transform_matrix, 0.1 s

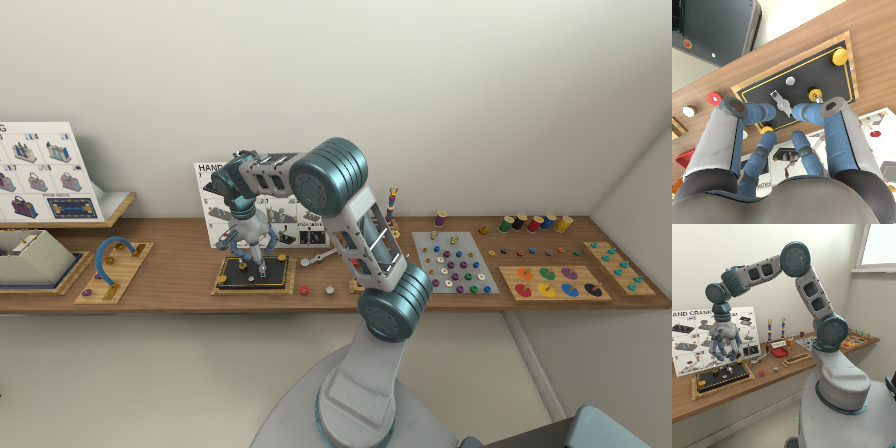R 522 -66 124, 0 0 -100, 93 -36 0, 36, tips 0 -28 157, 28 0 157, 0 28 157, -28 0 157. Base. Head -43 45. Camera 0 107 743, 52 -48 -71, -68 -73 0
matrix: 0.365 0.931 -0.002 0.522 0.931 -0.365 -0.001 -0.066 -0.002 -0.002 -1.000 0.124; gripper: 0.036; thumb: 0.000 -0.028 0.157; index: 0.028 0.000 0.157; middle: 0.000 0.028 0.157; ring: -0.028 0.000 0.157
base: 0.000 0.000 0.000
head: -0.752 0.785

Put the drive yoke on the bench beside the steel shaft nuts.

matrix: 0.724 0.690 -0.002 0.521 0.690 -0.724 0.000 -0.066 -0.002 -0.002 -1.000 0.113; gripper: 0.037; middle: 0.000 0.027 0.157
